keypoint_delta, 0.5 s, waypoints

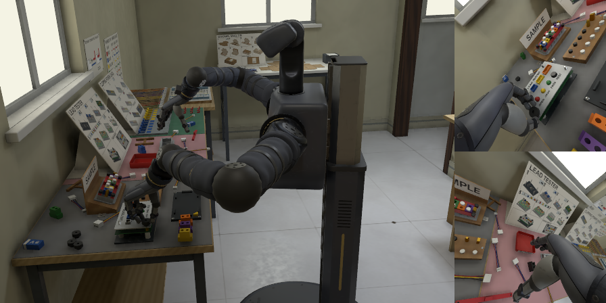R -221 486 1577, 0 100 0, -92 0 40, 96, tips 15 -12 123, 21 106 124, 4 106 125, -13 107 122, -28 104 102. L -249 588 1076, 0 100 0, 94 0 -35, 22, tips 15 -28 124, 24 -64 126, 7 -65 125, -10 -40 66, -21 -39 60. Base. Camera 659, -1 35 94, 100 4 0

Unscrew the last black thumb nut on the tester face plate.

R500500500 L500500500483500506518500492t501493499i499506499m500504499r500500497l500500498 B500500500
